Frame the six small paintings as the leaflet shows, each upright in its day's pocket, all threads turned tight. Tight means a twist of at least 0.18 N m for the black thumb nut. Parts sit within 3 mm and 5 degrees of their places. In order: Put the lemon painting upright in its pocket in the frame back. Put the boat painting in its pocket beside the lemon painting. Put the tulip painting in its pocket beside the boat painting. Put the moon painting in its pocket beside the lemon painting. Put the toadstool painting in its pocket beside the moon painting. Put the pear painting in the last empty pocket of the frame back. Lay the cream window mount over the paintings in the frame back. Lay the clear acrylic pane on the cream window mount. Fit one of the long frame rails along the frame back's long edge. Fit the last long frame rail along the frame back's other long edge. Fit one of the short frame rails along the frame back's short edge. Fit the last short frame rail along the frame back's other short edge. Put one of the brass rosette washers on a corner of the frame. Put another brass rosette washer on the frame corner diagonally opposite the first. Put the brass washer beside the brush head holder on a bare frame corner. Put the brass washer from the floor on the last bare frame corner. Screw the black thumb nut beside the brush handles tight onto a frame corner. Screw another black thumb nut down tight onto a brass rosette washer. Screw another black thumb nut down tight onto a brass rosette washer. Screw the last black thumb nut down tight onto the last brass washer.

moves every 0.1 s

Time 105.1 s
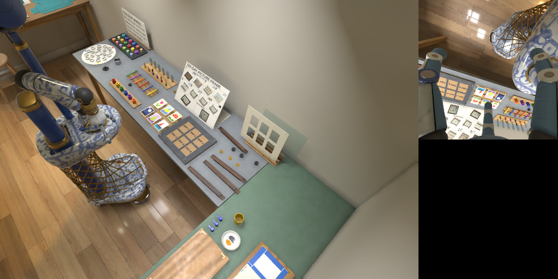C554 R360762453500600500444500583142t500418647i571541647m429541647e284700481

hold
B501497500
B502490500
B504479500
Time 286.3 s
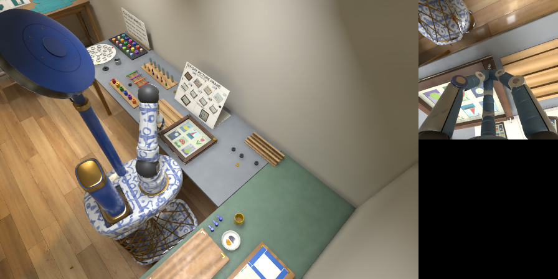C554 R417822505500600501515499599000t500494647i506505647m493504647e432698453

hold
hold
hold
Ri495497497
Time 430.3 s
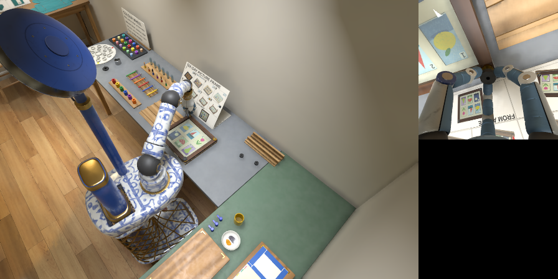C554 R464828546500600500515500599023t500480646i517509646m483509646e451728476

R500505499
R500505500
Ri494495497
R500500500
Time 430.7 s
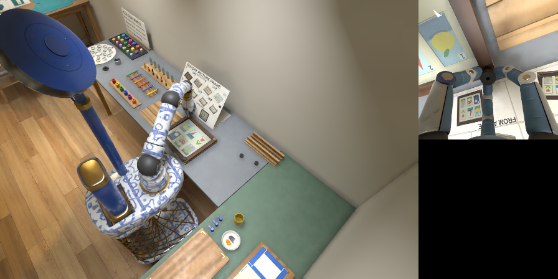C554 R464830546500600500515500599022t500480646i517509645m483509646e451728476

hold
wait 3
Rt500507497i495496498
R500500500500501500500
R500500500500512500500
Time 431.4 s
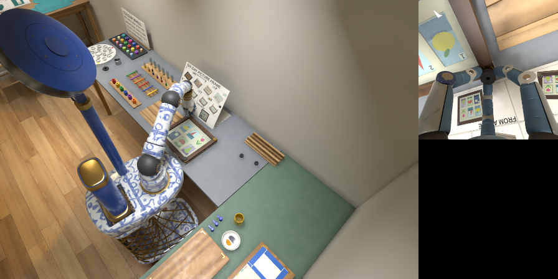C554 R464830546500600500515500599023t500480645i517509645m483509646e451728476

R500500500500526500500
R500501500500542500500
R500501500500553500500
R499501500499559500500
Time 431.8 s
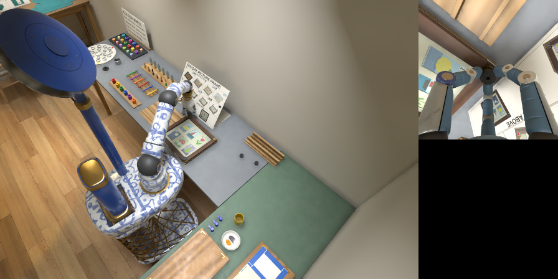C554 R464830546500600500572500569023t500480645i518508646m484509646e447728477

R499501500499560500500i493498498
R500501501500560500500
R500500501500560499500
R500501500499561499500
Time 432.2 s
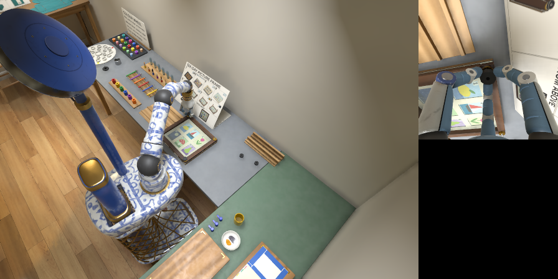C554 R464830546500600500599500489023t500480645i517509646m483509646e441728478

R500501500499561500500
R500501500500560500500
R500501501500560499500
R500501501499561499500
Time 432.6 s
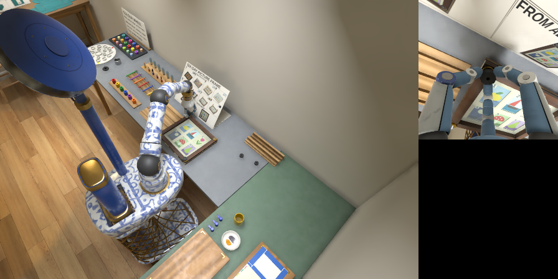C554 R464830546500600500556500417023t500481645i517509646m483509646e436729480

R500501501499560500500
R500501500500552500500
R500501500500542499500t500505498i495496498m506494497
R500501500500525499500t500502499i498498499m503497499
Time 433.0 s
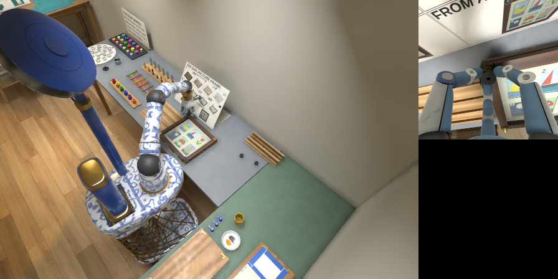C554 R464830546500600500490500401023t500481645i517509646m483510646e431731481

R500501500500509500500t500499500i500501500m499500500
R500501500500490500500i501501500m499501500
R501501500500475500500t500498500i501501500m498501500
R501500500500460500500
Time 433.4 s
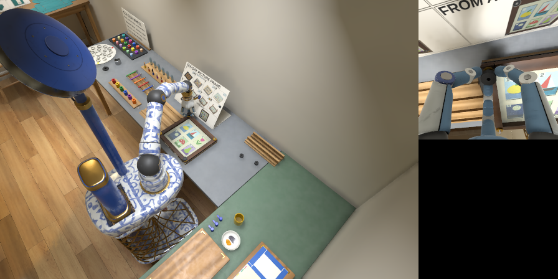C554 R464830546500600500503500400026t500479645i518511646m481510646e431731481

R500499500500449501500
R500499500500443501500t500501500
R500500500501442500500t500501500
R500500500501442500500i501501500m499500500
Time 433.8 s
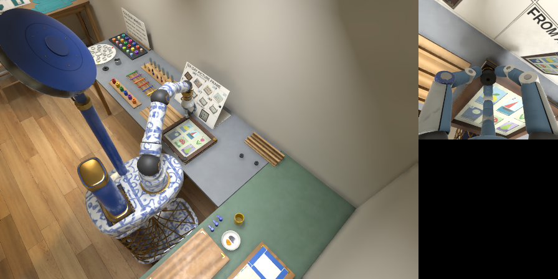C554 R464830546500600500579500439027t500479645i519510646m481511646e437729480

R500500500500442500500t500499500
R501499500500441501500
R501499499500441501500i501501500m499501500
R500499499501442501500
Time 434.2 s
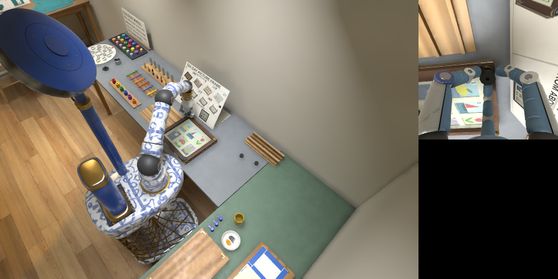C554 R464830546500600500598500519029t500478645i520512646m480511646e442728478

R500500500501442500500t500499501
R500500500501442500500i501500500
R500500500500442500500t500498501
R500499500500442501500i501500500
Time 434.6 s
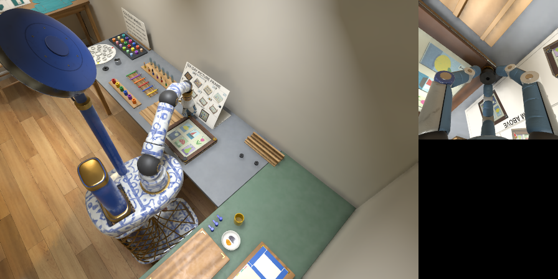C554 R464830546500600500560500580031t500477646i521512646m479512646e448728477

R500500500500441501500
R500500500500441500500
R500500500501442500500
R500499499501442500500
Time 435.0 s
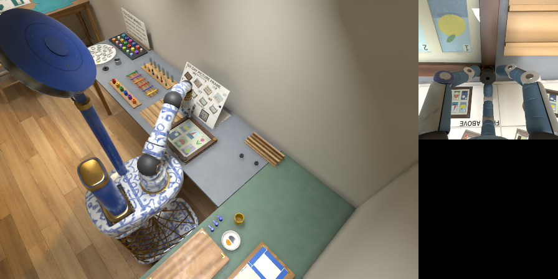C554 R464830546500600500469500595032t500476646i521512646m479512646e453729475

R500499499500441500500
R500500500500441500500
R500500500500442501500
R500500500500442501500
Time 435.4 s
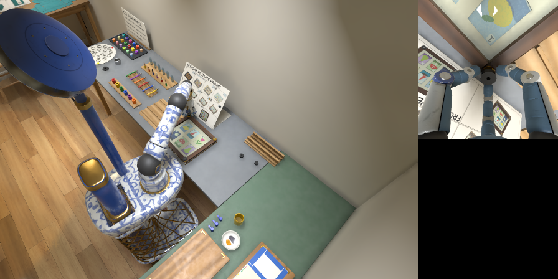C554 R464830546500600500408500540032t500476646i521512646m479512646e459731474

R500499500501442500500t500501500i499500500m501500500
R500500500501449500500t500507500i494497500m506497500
R501500499500459500500t500506500i495498500m505498500
R500500500500475500500t500503499i495497498m505497498
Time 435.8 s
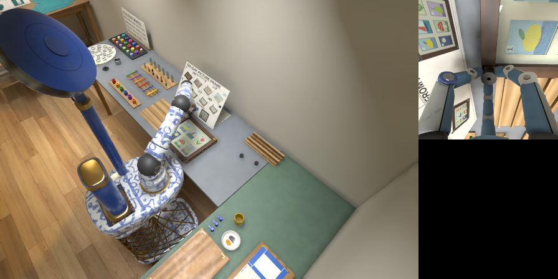C554 R464830546500600500404500474025t500480647i518511647m482510647e463733473

Ri499499499m502499499
Rt500504498i496496497m506497497
Rt500508497i492494496m509496496
R500499499500501500500i491493496m510495496
R500499499500511500500
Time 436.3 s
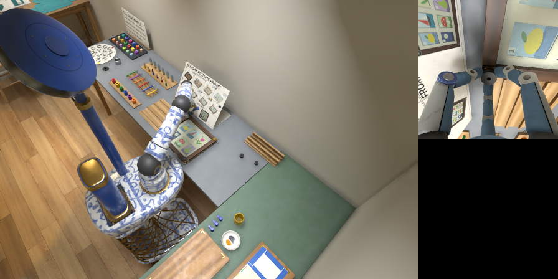C554 R464830546500600500404500472023t500481646i517510646m483510646e463733472

R500499500500525500500
R500499500500541500500
R500500499500552500500i490496496
R500500499499557500500
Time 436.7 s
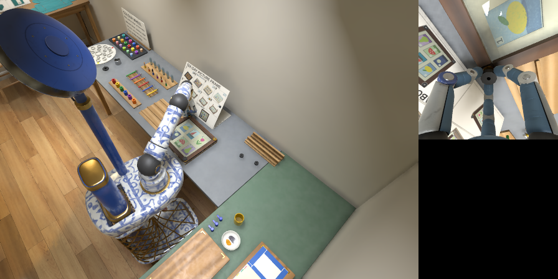C554 R464830546500600500406500533022t500481646i518509646m484510646e460731473

R500499500499558500500
R500500500499559500500
R500500500500559500500
R500500500500558500500
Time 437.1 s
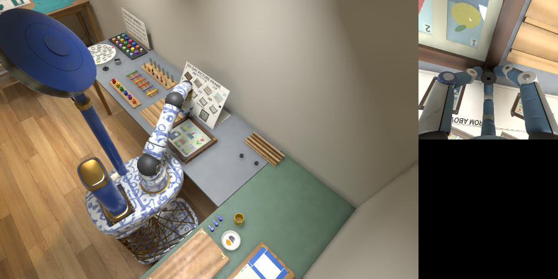C554 R464830546500600500453500588022t500481646i518509646m484510646e455729475

R500500500499558500500
R499500500499559500500
R499500500499559499500
R500500501499558499500i490497496m507494496
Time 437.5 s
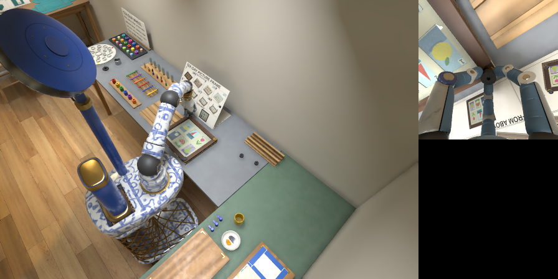C554 R464830546500600500544500590022t500481646i518509646m484510646e449728476

R500500501500558500500
R500500500500558500500
R500500500500559500500
R500500501499559499500
